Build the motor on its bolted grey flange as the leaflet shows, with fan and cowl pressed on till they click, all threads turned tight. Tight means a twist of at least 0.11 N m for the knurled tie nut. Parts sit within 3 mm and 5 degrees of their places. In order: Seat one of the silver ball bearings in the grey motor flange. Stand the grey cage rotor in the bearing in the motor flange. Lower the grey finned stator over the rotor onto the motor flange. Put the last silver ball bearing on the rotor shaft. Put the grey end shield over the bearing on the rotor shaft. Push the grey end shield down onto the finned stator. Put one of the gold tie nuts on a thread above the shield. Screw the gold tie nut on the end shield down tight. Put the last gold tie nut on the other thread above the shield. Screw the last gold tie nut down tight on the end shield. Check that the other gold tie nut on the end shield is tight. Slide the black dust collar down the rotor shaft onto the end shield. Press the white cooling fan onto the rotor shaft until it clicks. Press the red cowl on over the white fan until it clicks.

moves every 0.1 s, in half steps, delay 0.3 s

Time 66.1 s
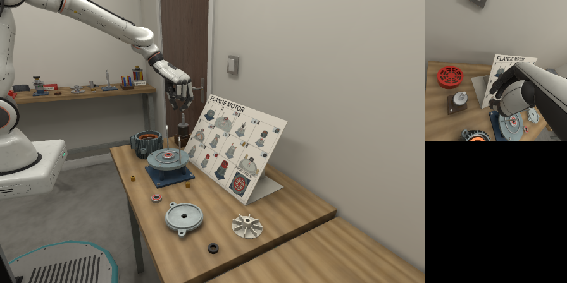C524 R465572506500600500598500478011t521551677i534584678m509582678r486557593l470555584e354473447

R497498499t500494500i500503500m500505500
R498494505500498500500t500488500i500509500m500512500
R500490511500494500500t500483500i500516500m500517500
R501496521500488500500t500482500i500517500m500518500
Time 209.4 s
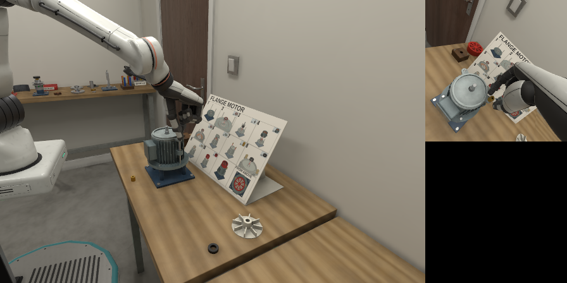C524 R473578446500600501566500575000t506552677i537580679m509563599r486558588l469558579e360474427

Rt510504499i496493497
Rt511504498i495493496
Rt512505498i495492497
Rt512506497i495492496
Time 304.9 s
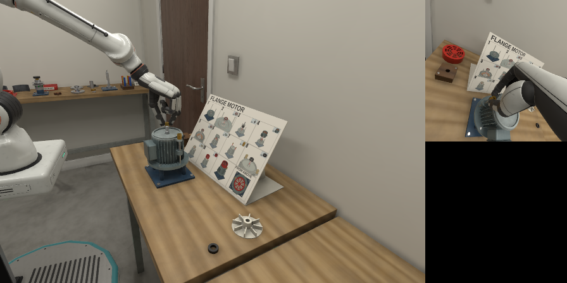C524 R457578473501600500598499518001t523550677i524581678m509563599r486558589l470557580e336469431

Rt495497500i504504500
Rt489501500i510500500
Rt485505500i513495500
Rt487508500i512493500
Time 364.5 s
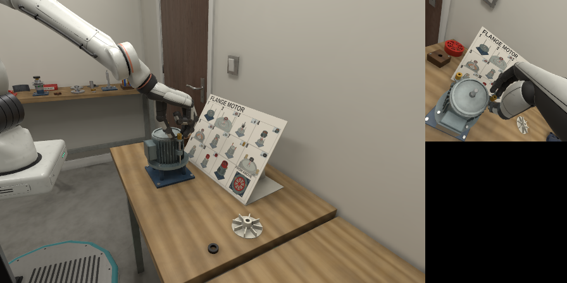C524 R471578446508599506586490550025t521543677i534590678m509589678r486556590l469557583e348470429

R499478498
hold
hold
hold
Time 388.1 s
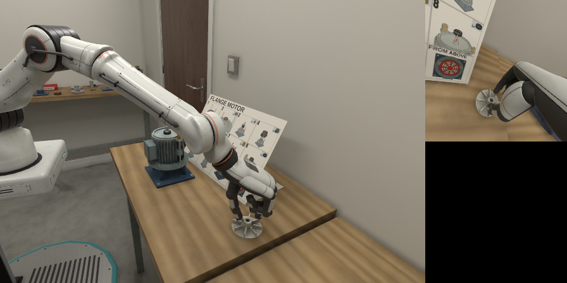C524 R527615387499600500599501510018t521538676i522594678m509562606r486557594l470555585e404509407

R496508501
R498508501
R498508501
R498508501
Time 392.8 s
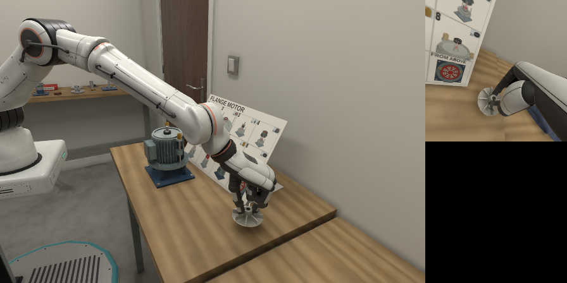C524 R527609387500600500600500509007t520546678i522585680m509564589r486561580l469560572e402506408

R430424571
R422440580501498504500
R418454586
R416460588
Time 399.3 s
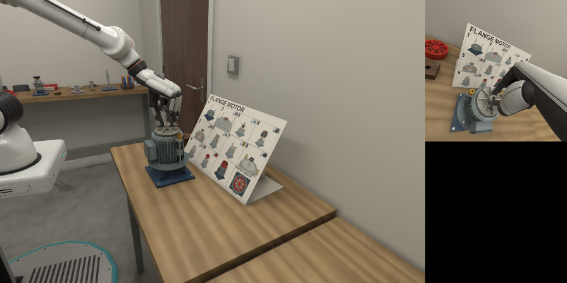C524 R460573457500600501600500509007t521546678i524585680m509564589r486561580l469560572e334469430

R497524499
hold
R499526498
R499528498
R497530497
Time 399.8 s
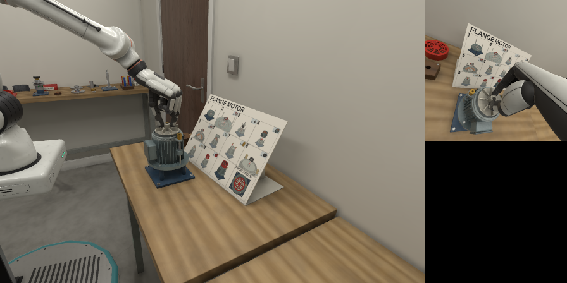C524 R460573457500600501600499509007t520546678i522585680m509564589r486561580l469560572e334469430

R499530496
R499532498
R499534498
R499536498
R499538496
R504502501500500500500
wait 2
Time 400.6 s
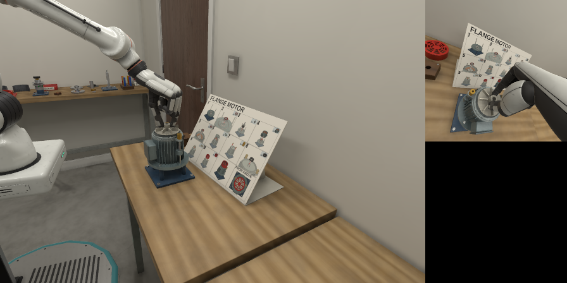C524 R460574457500600501600500509007t520545678i522584680m509564589r486561580l469560572e334469430

hold
R502504499
hold
Rt503526492i504478492
R502502499t501511497i501491497
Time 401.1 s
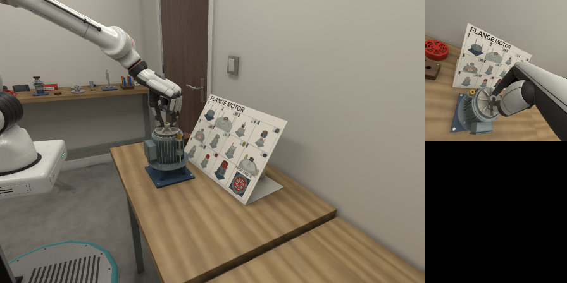C524 R460573457500600501600500509007t520545679i522583680m509564589r486561580l469560572e334469430

R502500499t500499500i500501500
Rt500499500
R502498499t500499500i500502500
R500490500t500498500i500503500
R500478500t500497500i499505500m500500501r500500501l500500501
R500468500t501495498i499508499m500501505r500498506l500499502
R497468499t501493498i499510499m500498509r500498505l501497507
R497478499t501493498i499511498m500499506r500498509l502495507
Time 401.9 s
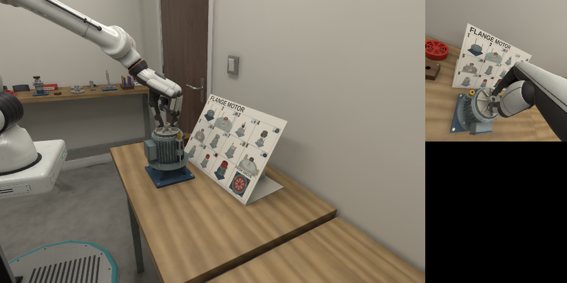C524 R461573457500600501600500509012t520541679i522585680m509564589r486561580l469560572e334469430

Rt501496499i500507499m499498509l501498507
Rt501499500m499499507r500499507l500501504
Rt500501500m500498506r500500503l500501504
Rt500501500i500499500m500501502r500500502
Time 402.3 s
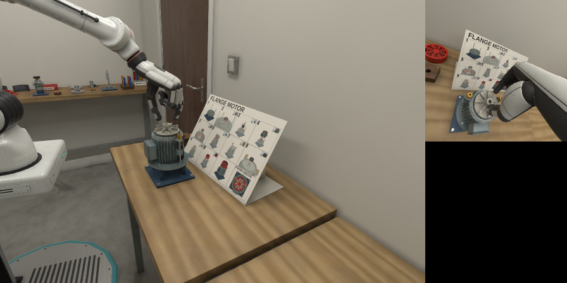C524 R461567457500600501600499509023t521534677i521596678m510563597r486558586l469556578e331469430

Rt500497501i500504501m500501504l501499501
Rt500484503i501518503m499502522
Rt500467502i504530502m497524555r500500501
Rt501464500i510539499m498565567l500500501
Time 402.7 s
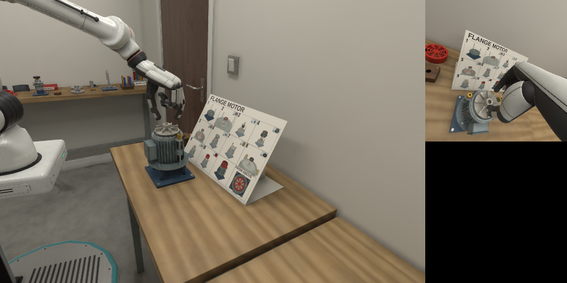C524 R461567457500600501600500509025t521534677i522600678m509561604r486558592l469556583e331469430

Rt500467495i509526497m500582547
Rt500481496i508517496m503555517
Rm503529501
hold
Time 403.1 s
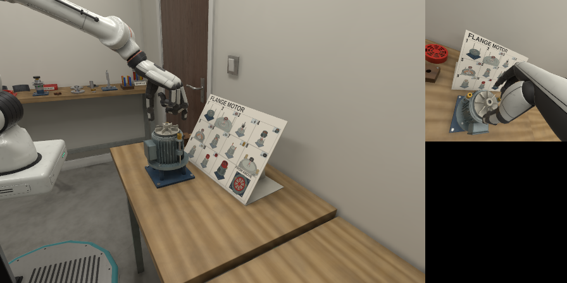C524 R461567457500600501600500509066t521510680i524624681m507572646r486558593l470556584e331469430

Rm500507500
hold
hold
hold
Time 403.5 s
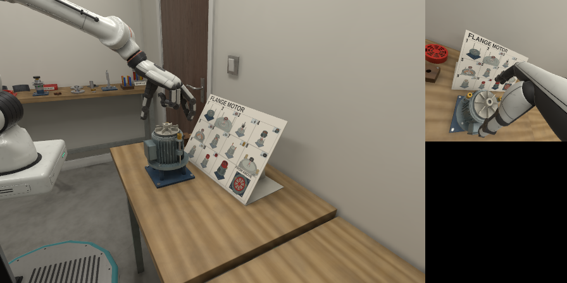C524 R461567457500600501600500509136t521484675i533642679m509647678r486558594l469556585e331469430

R503490509t500503501i500503499m500497500
R508482523
R516474547500502500500m500497500
R525470572500504500500
R532468593500506500500
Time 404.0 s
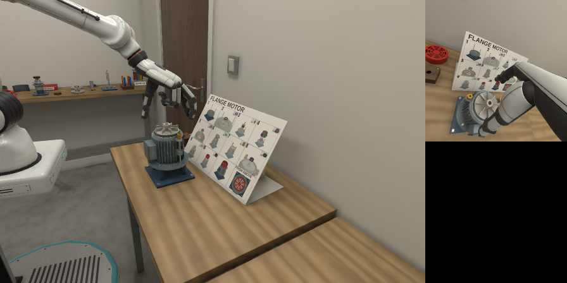C524 R461566458500600501600500509136t521485675i533642679m509649678r486558594l469556585e332469430

R538468603500508500500
R540466609500508500500
R538468610502508499500
R538468610502508499500
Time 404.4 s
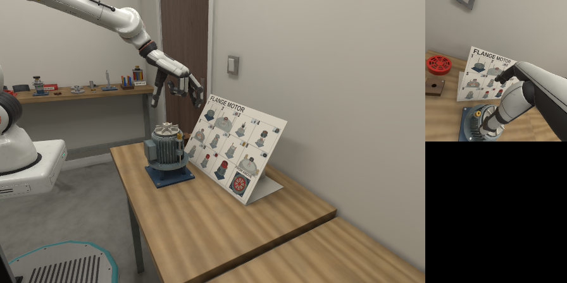C524 R466560473500600500600500506135t521487676i533641679m509646678r486558594l469556585e338469432

R538470608502510499500
R538470610502510499500
R538472608502510499500
R539474605502510499500
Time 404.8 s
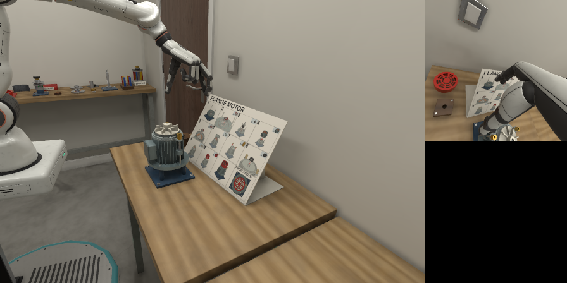C524 R475553497500600500600500499135t521487676i533641679m509646678r486558594l469556585e353472441

R538478603501510497500
R535496600501510497500
R533518594502510499500
R530552581502510499500
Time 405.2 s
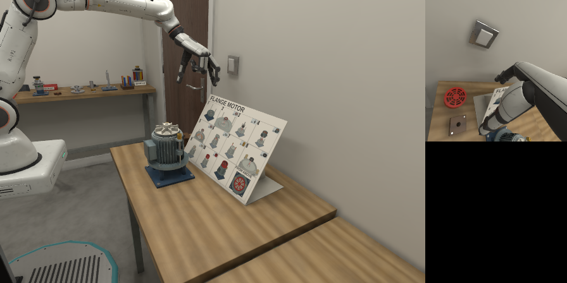C524 R485547524499600500599501490135t521487676i533641679m509646678r486558594l469556585e368480456

R524584562502510499500
R516606539501510497500
R510612516501510497500
R503616501502510499500
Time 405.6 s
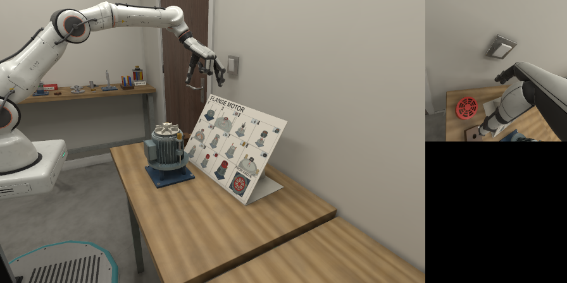C524 R491554543499600499598501481135t521487676i533641679m509646678r486558594l469556585e381497473

R499620498502508499500
R499614496502506499500
R499602496502506499500
R501584496
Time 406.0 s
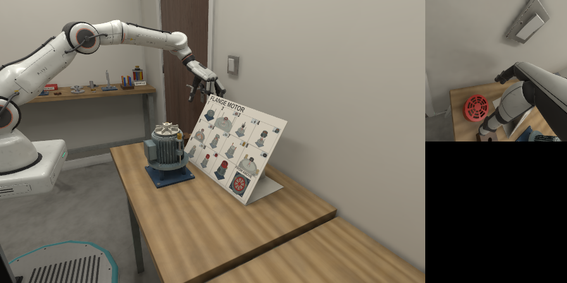C524 R493580547499600499596501473135t521487676i533641679m509646678r486558594l469556585e385505480

R499570498
R499546498501502497500
R497530497
R499514496
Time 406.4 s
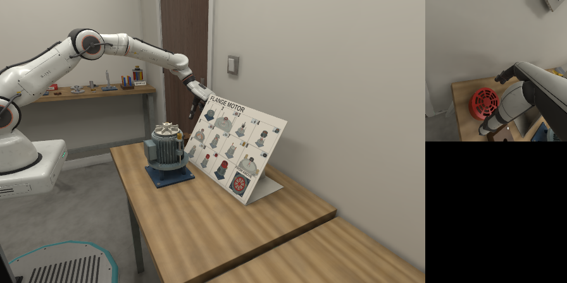C524 R493601548499600500595501470135t521487676i533641679m509646678r486558594l469556585e387510482

hold
hold
hold
hold
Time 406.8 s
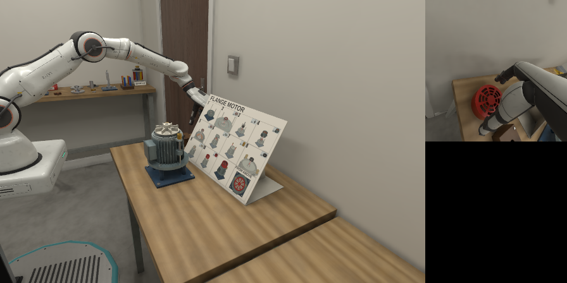C524 R493607548500600500595500470135t521487676i533641679m509646678r486558594l469556585e388512483

hold
R497496497
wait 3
R502510493
R503524490498502501500
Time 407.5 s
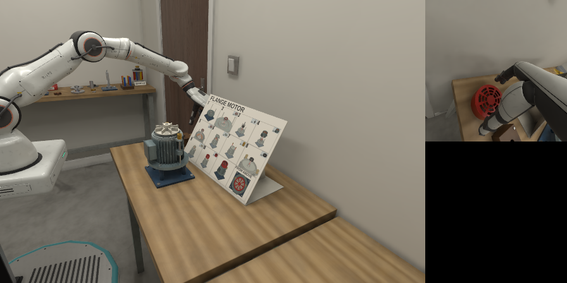C524 R493607547500600500595500470135t521487676i533641679m509646678r486558594l469556585e388512483

R501536491
R499540496500502500500
R499532496
R499522498
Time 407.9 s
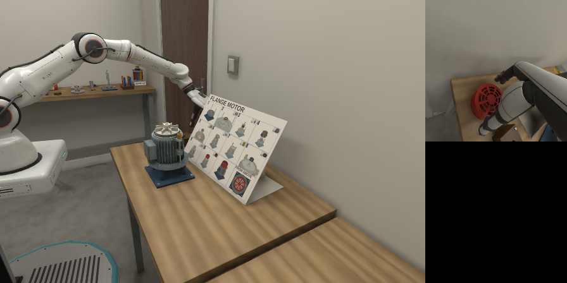C524 R493611546500600499595500469135t521487676i533641679m509646678r486558594l469556585e389513483

hold
hold
hold
R499498496
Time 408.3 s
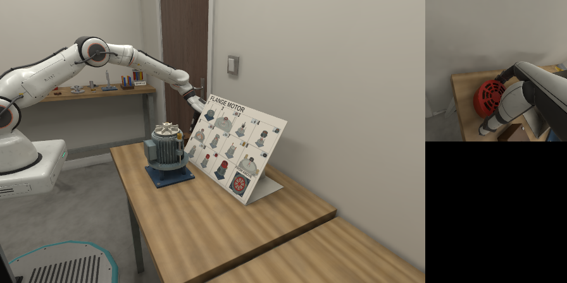C524 R493617546500600499595500468135t521487676i533641679m509646678r486558594l469556585e390517484

Rt500503501i501503499m500497500
Rt500506501i501501499m500495500
Rt500505500i500501499m500495500
Rt500503500i500502498m500495500
R497498499t500503499i500509497m500495500
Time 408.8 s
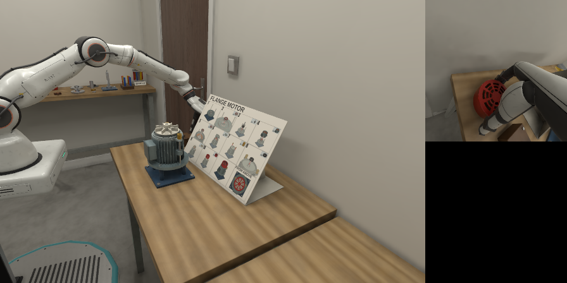C524 R493618546500600500595500468132t521489677i533641679m509644678r486558594l469556585e390517484

Rt500504500m500495500
Rt500504500m500495500
Rt500505500m500495500
Rt500505500m500495500
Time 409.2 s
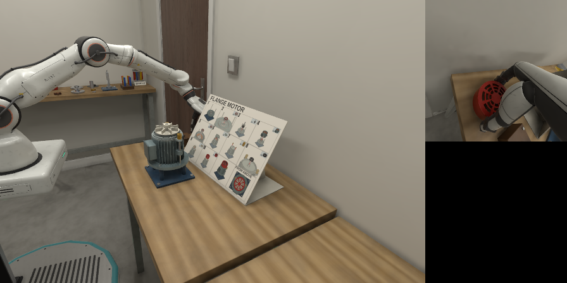C524 R493618546500600500595500468121t522495677i533638680m509637678r486558594l469556585e390517484

Rt500504500m500495500
Rt500505500m500495500
Rt500501500m501500500
Rt500510501i500502500m500496500r500500498l501500498
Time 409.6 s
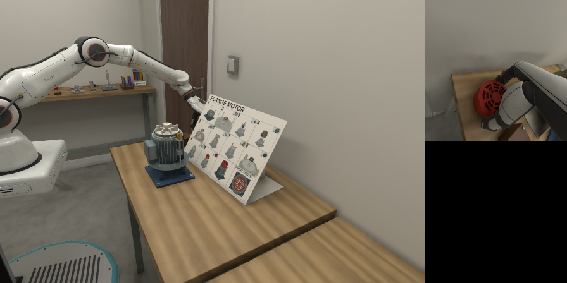C524 R493618546500600500595500468113t522501677i533640680m509631678r486558594l469556585e390517485

Rt500520501i500497501m500491500r500500496l501500496
Rt500526500i500492502m500487499r500500496
Rm500485499r500500496l501501496
Rm500483498r500500496l501501496
Rr500500496
Rt500523500r499501496l500501497
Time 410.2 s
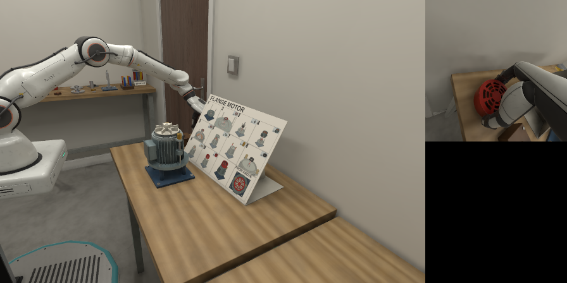C524 R493618546500600499595500468108t522506677i533639680m509632678r486557590l470556581e390517485

R499494498r499501496l500501497
R499484498
R499470496m500484499r500501496l500501497
R499446496500498500500
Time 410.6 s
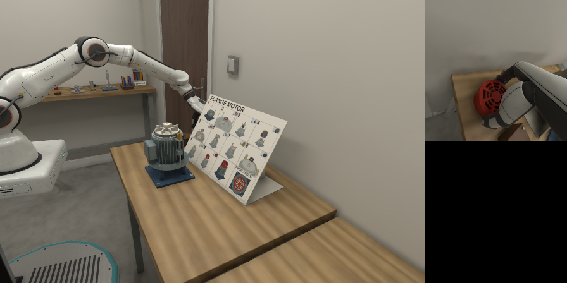C524 R493618546500600500595500468108t522505677i533638680m509631678r486558585l470557577e390517485

R499426496500494500500
R499402498500490500500r500502499l500501499
R497388497500488500500
R497382497500486500500
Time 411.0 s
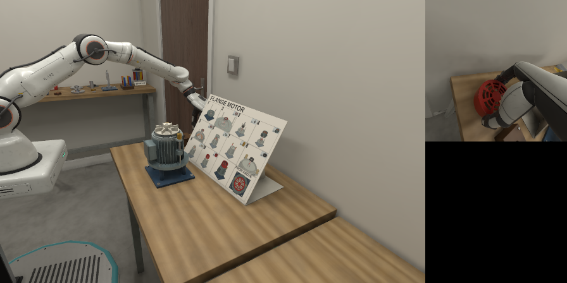C524 R493612546500600499595500469107t522505677i534638680m508631678r486559581l469559573e389514483

R497382497500486500500r499501499
R497382492501484502500
R495384487501482502500
R490388472500480500500
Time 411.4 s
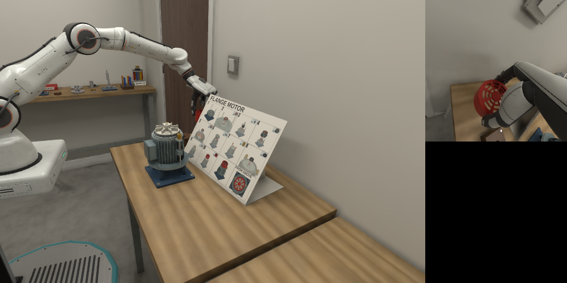C524 R493592546500600500597500476107t522505677i534638680m508631678r486560580l469560573e385505479

R483396457500480500500
R476408438502480499500
R470424421502478499500
R463448407500478500500
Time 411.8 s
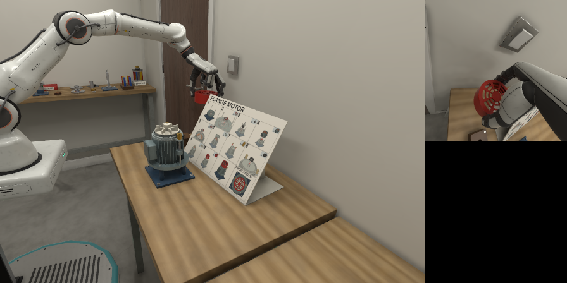C524 R492565543500600499600500491107t522505677i534638680m508631678r485561580l469560572e381496472

R461466401500480500500
R459478396501480502500
R459486394499478503500
R459490394499480503500
